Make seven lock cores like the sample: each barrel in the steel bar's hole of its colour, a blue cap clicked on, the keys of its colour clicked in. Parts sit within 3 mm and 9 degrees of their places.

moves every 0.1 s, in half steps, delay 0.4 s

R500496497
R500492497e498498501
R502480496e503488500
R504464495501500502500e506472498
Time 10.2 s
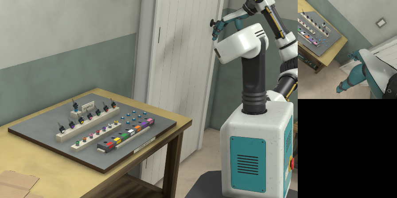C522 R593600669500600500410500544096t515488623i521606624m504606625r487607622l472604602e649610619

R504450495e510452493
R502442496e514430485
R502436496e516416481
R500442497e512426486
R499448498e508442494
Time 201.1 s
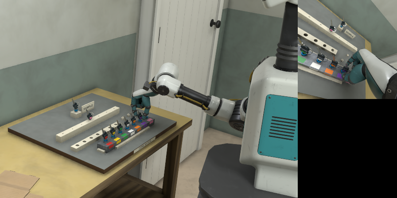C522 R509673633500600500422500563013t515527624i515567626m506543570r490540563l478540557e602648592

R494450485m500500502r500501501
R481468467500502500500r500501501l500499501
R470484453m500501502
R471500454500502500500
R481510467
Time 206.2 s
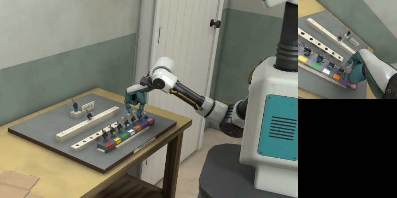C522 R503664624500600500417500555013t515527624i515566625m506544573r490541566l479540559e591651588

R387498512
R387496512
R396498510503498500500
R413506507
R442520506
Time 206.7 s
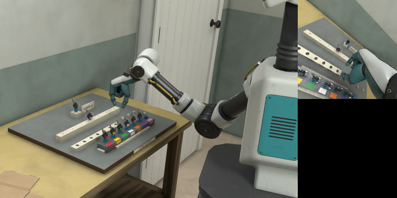C522 R479661627500600499416501554013t515527624i515566625m506544574r490540566l479539560e561648578

R472538503
R493550500
R502554499
R502546499
R500534497
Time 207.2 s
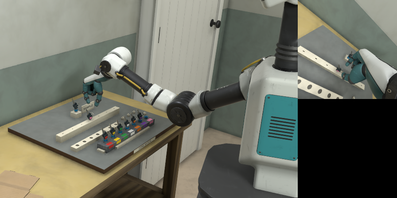C522 R461664629501600499416501554013t515527624i515566625m506544574r490540566l479539560e544637572

R500516497
hold
hold
hold
hold
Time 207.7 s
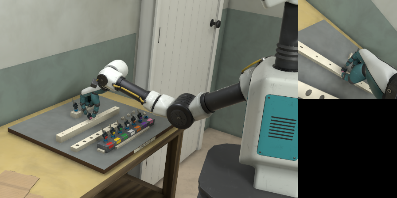C522 R460676629500600500416500554013t515527624i515566625m506544574r490540566l479539560e545640571

hold
R503496498
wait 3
Rt500505500i500495500
R502498496
Rt500505500i500494500
Rt500504500i501494500
Rt500504500i501494500
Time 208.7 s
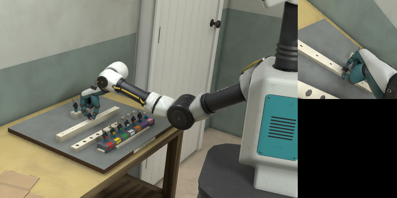C522 R460676629500600500416500554010t515530624i515564626m506544574r490540566l479539560e545640571

Rt500504500i501494500
Rt500505500
Rt500504499i500495498
R502498499t500508497i501491496m500500498r500501498l500500498
R502496499t501511496i502488495m500500497r500500497l501500497
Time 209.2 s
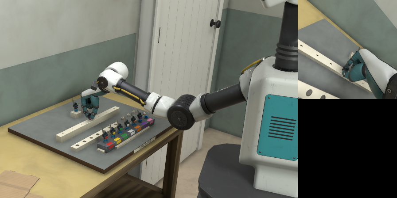C522 R460676629500600500416500554001t515534625i516557626m506544574r490540566l479539560e546640571

R502486499m500500497r500500497
R500474497t502512496m500500497r500500497l501501497
R500456497m500500497r500500497
R505444496t501512496m500500497r500500497l500500498
R517450490m500500497r500500497l500500498
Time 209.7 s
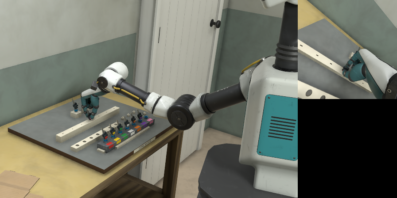C522 R460675629500600500416500554000t515535624i516555625m506544571r490540563l479539557e545640571

R535466484500502500500
R566484489500504500500m500500497r500501497l500501498
R593492501500506500500
R607496523m500500497l500501498
R606496543499504498500m500501498r499501499
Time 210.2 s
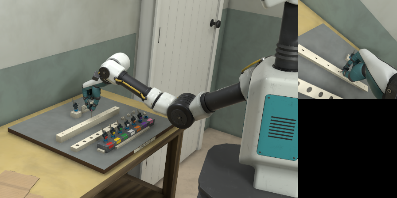C522 R465666627500600500416500555000t515536624i516556625m506544567r490540559l479540553e547641572

R601496560499506498500
R597498565499506498500
R600496558500506500500m500500499r500502499l500501500
R603496546500506500500
R599494519500506500500
